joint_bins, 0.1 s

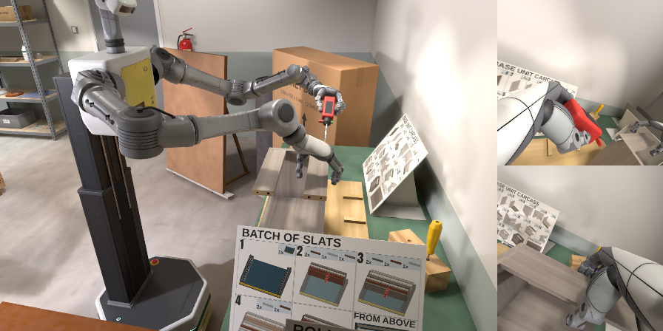R joints 69 59 -68 92 63 -53 59, 790 -257 1012, 0 21 -98, 100 -1 0, 81, tips 11 3 134, 25 99 136, 6 100 135, -11 100 131. L joints 50 37 -20 79 87 -50 40, 815 144 1083, -4 -92 -39, -100 6 -3, 35, tips 14 -25 134, 19 -77 135, 5 -76 135, -13 -64 130. Torso joints 860. Base. Camera 798 -1183 1509, -20 87 -45, 98 21 -3

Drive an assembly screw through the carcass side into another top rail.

128 128 128 128 128 128 128 200 128 128 128 128 128 128 128 128 128 128 128 128 120 119 138 120 142 132 113 49 128 128 128 128 128 128 128 128 128 128 128 128 128 128 128 128
